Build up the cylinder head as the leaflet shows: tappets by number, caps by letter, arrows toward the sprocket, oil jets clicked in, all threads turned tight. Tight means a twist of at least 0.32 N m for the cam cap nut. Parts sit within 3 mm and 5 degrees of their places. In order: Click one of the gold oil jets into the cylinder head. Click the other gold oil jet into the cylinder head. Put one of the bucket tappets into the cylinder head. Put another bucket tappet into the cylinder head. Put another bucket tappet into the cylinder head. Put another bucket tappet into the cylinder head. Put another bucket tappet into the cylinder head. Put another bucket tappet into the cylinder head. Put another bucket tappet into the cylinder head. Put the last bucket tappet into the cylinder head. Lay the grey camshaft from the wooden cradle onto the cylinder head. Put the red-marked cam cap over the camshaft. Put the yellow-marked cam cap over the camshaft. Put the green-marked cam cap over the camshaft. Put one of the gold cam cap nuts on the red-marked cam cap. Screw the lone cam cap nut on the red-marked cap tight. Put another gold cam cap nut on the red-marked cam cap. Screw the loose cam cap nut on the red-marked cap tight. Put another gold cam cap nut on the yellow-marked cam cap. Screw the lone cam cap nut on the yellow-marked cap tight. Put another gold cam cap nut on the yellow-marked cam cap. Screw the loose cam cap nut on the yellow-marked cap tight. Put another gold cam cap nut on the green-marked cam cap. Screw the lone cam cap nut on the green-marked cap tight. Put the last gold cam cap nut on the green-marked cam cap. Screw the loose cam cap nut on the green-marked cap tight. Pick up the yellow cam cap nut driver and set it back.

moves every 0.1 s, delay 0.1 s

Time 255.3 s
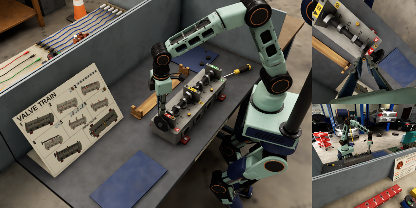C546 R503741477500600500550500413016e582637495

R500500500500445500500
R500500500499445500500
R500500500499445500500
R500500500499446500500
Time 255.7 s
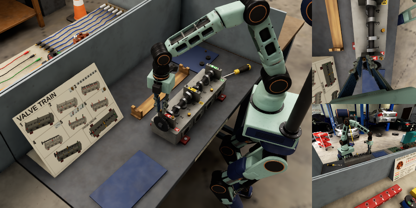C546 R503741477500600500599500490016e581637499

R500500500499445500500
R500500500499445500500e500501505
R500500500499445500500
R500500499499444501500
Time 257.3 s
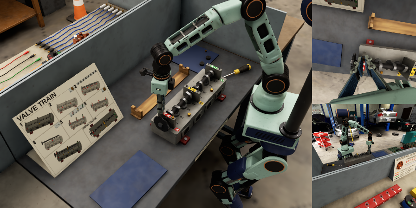C546 R503741477500600500523500597009e580638505

R500501500500547500500
R500501500500554500500
R500501500501554499500
R500501500501555499500
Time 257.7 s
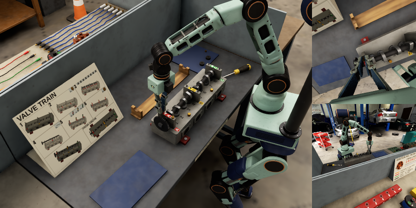C546 R503741477500600500584500554009e581638502

R500501500501556500500
R500501500501555500500
R499501499501554500500
R499501499501555500500
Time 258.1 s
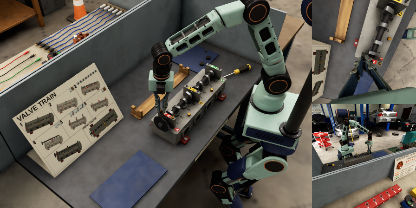C546 R504741477500600500596500473009e581637498

R499501500501554500500
R499501500500554500500
R499501500500554500500
R499501500501555500500
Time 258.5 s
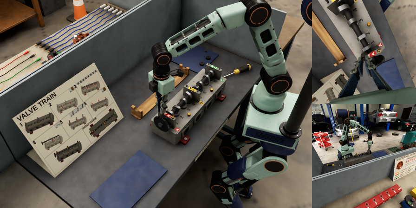C546 R504741477500600500545500411009e582637494

R498501500501555500500
R498501500501554500500
R498501501501555500500
R498500501501555501500
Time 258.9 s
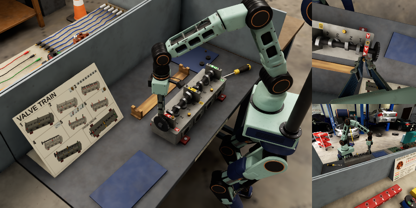C546 R504741477501600500464500407009e582637491

R499500501501555501500
R499500501501554500500
R499500501501555500500
R499500501501555500500
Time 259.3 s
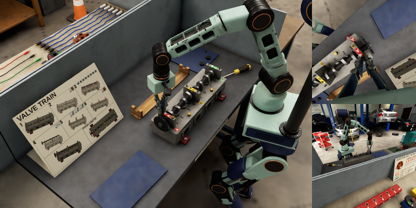C546 R504741477500600499407500464009e583637487

R499500501501555500500
R499500501502554500500
R499500502502555500500
R499500502501556500500
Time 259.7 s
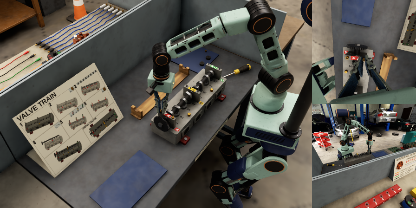C546 R503741477500600500411500546009e584638483

R500500502501550500510
R500500501501520500507
R500500501500487500500
R500500500500463500500e500499503
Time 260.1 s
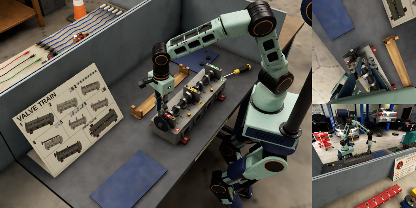C546 R503741477500600500430501571016e584638482

R500500500500450501500
R500500499499446500500
R500500500499445500500
R500500500500445500500
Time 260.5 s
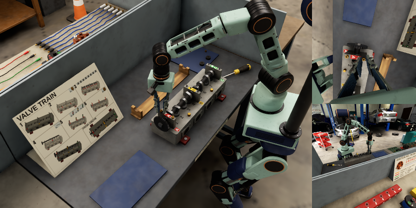C546 R503741477500600500400500500016e583637485

R500500499500445500500
R500500500499445500500
R500500500499446500500
R500500500499445500500
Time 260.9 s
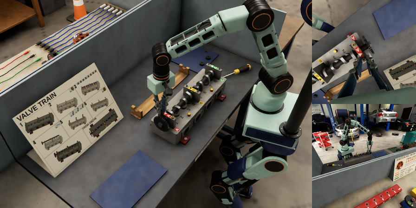C546 R503741477500600500442500419016e583637489

R500500500499445500500
R500500500500446500500
R500500500500445500500
R500500500499445500500
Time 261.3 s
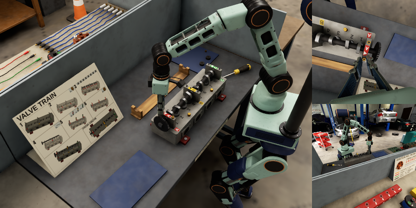C546 R503741477500600500511500401016e582637493

R500500500499445500500
R500500500500445500500
R500500500500446500500
R500500500499445500500
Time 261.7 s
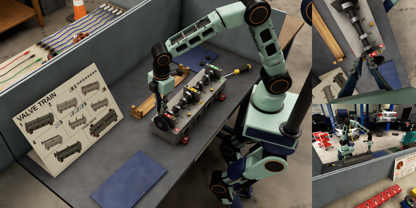C546 R503741477500600500581500442016e582637497

R500500500499446500500
R500500499500445500500
R500500500500445500500e499501505
R500500500499445500500
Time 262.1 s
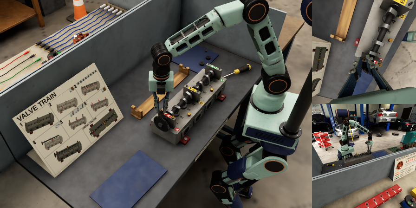C546 R503741477500600500598500522016e581638500

R500500500499446500500
R500500500499446500500
R500500500500449500500
R500500500500468500500
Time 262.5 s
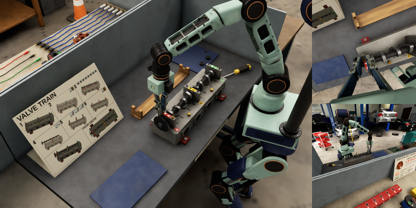C546 R503741477500600500552500586016e580638504

hold
hold
R500500500500500500484
hold
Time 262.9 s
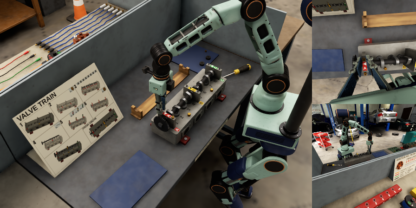C546 R503741477500600500543500590016e580638504

hold
hold
hold
hold
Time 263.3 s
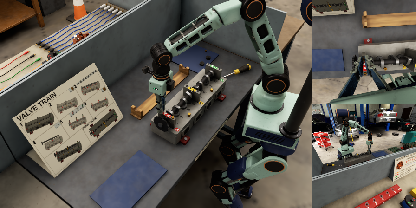C546 R503741477500600500543500590009e580638504

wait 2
R500500500500523500500
R500500500500547500500
R500500500501555500500
R500500500501554500500
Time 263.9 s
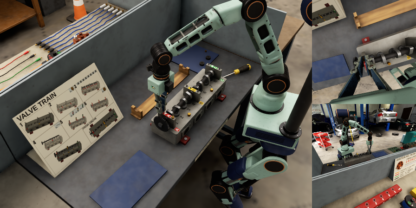C546 R503741477500600500578500562009e580638502

R500500499501555500500
R500500499501555500500
R499500499501555500500
R499500499500555500500
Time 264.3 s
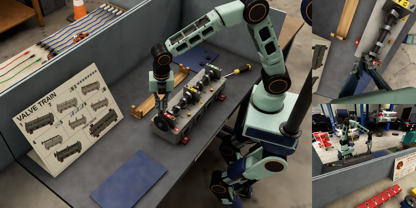C546 R504741477500600500599500483009e581637498

R499500500500554500500
R499500500501555500500
R499500500501554500500
R498500500501555500500
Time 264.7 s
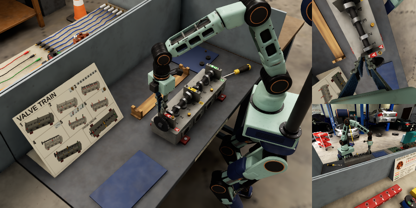C546 R504741477500600500555500416009e582637494

R498500500501556500500
R498500500501555501500
R498500501501555501500
R498500501501555501500
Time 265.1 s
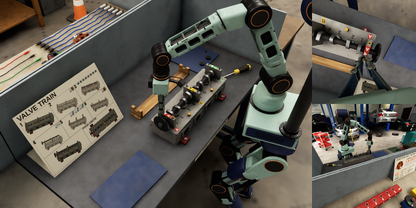C546 R504741477501600500464500407009e583637491

R498500501501555500500
R498500501501555500500
R499500501501554501500
R499500502501555501500
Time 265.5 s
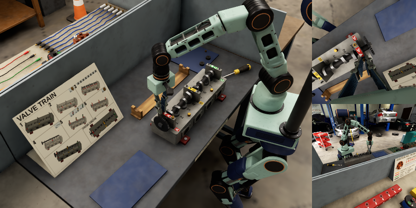C546 R504741477501600500411500455009e583637487

R499500502501555500500
R499500502501555500500e501501487
R499500502501555500500
R499500502502551500500
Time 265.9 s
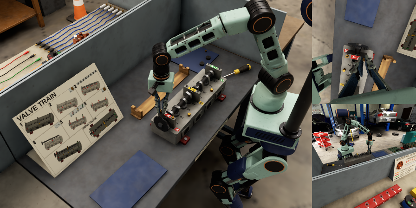C546 R503741477500600499407500536009e584638483

R500500501501532500500
R499500501501512500500
hold
hold
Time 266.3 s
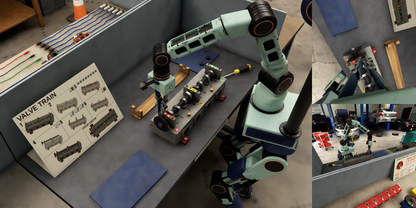C546 R504741477500600500428500569010e584638481

R499500501500500500511
hold
hold
hold
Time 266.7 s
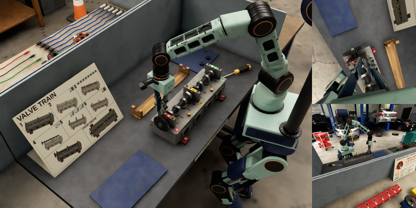C546 R503741477500600500428500569021e584638481

hold
hold
R500491500
R500483502500499500500
R502480512500495501500
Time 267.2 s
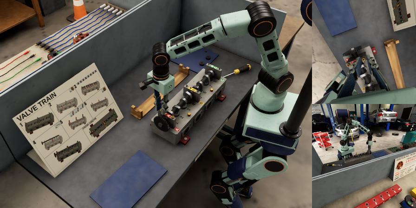C546 R503739477500600500428500569021e585637482

R503483525500491500500
R504494538499487499500
R504505547499483500500
R505511549500482500500
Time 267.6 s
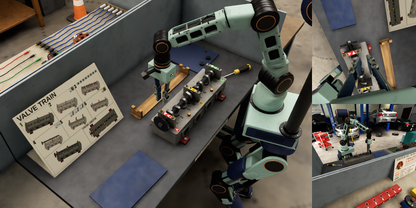C546 R504734490500600499417500556021e587635488

R505511550500482500500
R505511550500482500500
R505511550500482500500
R506511550501481500500
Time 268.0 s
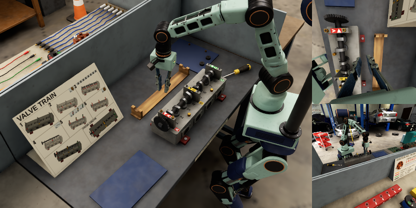C546 R506739512500600499405500532021e584636495

R505511551501481500500
R505511550500482500500
R505511551500482501500
R505511549500482501500
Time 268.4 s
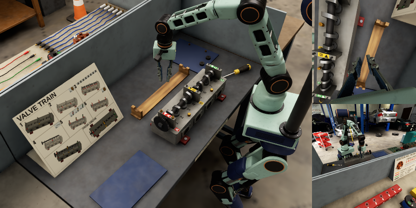C546 R508744535501600499400501504021e579638504

R505510549500481500500
R505511551501481500500
R505511551501482501500
R505511549500482501500
